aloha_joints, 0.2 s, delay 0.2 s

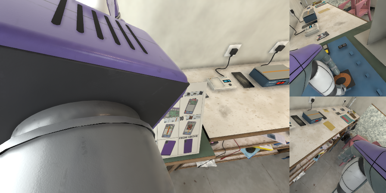R joints 123 24 -66 126 -97 113 -83, 355 -11 1254, 0 0 -100, 100 0 0, 96, tips 15 -12 123, 21 106 124, 4 106 125, -13 107 122. L joints -10 115 -57 103 60 41 38, 226 467 895, -4 -25 -97, -97 23 -2, 14, tips 15 -27 124, 15 -68 125, 7 -44 69, -10 -41 61. Torso joints 496. Base. Head 70 50. Camera 76 73 1385, 22 61 -76, 94 -34 0
[-0.179, 2.006, -0.991, 1.799, 1.053, 0.718, 0.659, 0.14, 0.015, -0.027, 0.124, 0.015, -0.068, 0.125, 0.007, -0.044, 0.069, -0.010, -0.041, 0.061, 2.148, 0.413, -1.144, 2.199, -1.696, 1.980, -1.453, 1.00, 0.015, -0.012, 0.123, 0.021, 0.106, 0.124, 0.004, 0.106, 0.125, -0.013, 0.107, 0.122, 0.496, 0.000, 0.000, 0.000, 1.226, 0.867]

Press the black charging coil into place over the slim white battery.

[-0.171, 2.025, -1.004, 1.812, 1.057, 0.727, 0.660, 0.13, 0.015, -0.027, 0.124, 0.015, -0.068, 0.124, 0.007, -0.044, 0.069, -0.010, -0.041, 0.061, 2.147, 0.413, -1.144, 2.200, -1.696, 1.980, -1.453, 1.00, 0.015, -0.012, 0.123, 0.021, 0.106, 0.124, 0.004, 0.106, 0.125, -0.013, 0.107, 0.122, 0.496, 0.000, 0.000, 0.000, 1.225, 0.867]
